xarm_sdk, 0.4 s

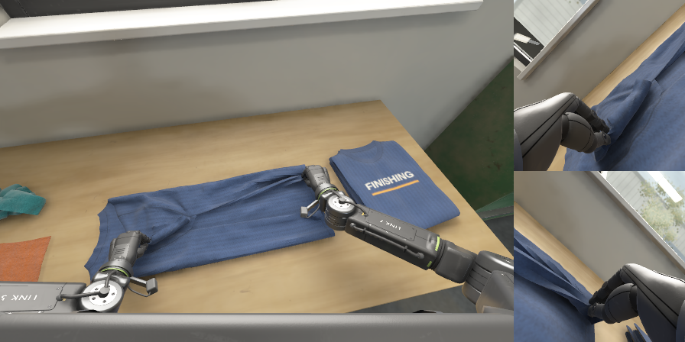R 524 -160 837, 53 11 -84, 82 16 55, 0, tips 12 32 105, 18 42 106, 5 42 106, -10 38 102, -23 40 92. L 304 303 846, 36 7 -93, -91 -18 -37, 0, tips 13 -32 105, 18 -43 106, 4 -41 105, -10 -38 102, -24 -40 91. Base. Head 0 54. Camera 125 1 1430, 58 0 -81, 0 -100 0
right.set_servo_cartesian([524.5, -159.7, 836.6, 146.9, -0.2, 101.0])
right.set_gripper_position(0)
right.move_thumb(12.5, 31.8, 105.2)
right.move_index(17.9, 42.2, 105.5)
right.move_middle(5.0, 42.4, 106.2)
right.move_ring(-10.4, 38.2, 102.3)
right.move_little(-23.2, 39.9, 91.5)
left.set_servo_cartesian([303.5, 303.0, 845.9, -158.3, 0.1, -79.0])
left.set_gripper_position(0)
left.move_thumb(12.8, -32.5, 104.9)
left.move_index(18.4, -42.7, 105.7)
left.move_middle(3.9, -40.7, 104.9)
left.move_ring(-10.2, -38.1, 102.4)
left.move_little(-23.6, -39.6, 91.3)
base.move(0.0, 0.0, 0.0)
head.move(0.1, 54.4)

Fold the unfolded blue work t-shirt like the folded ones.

right.set_servo_cartesian([524.6, -160.0, 837.2, 149.7, -0.2, 101.0])
right.set_gripper_position(335)
right.move_thumb(12.6, 11.0, 105.1)
right.move_index(17.6, 67.7, 105.7)
right.move_middle(3.8, 64.1, 106.0)
right.move_ring(-12.6, 68.5, 102.7)
right.move_little(-24.8, 66.7, 93.0)
left.set_servo_cartesian([304.0, 303.1, 846.3, -159.9, -0.1, -79.5])
left.set_gripper_position(341)
left.move_thumb(12.3, -10.9, 104.7)
left.move_index(17.9, -64.3, 105.8)
left.move_middle(3.0, -67.1, 106.6)
left.move_ring(-11.5, -70.3, 103.5)
left.move_little(-24.4, -67.7, 92.4)
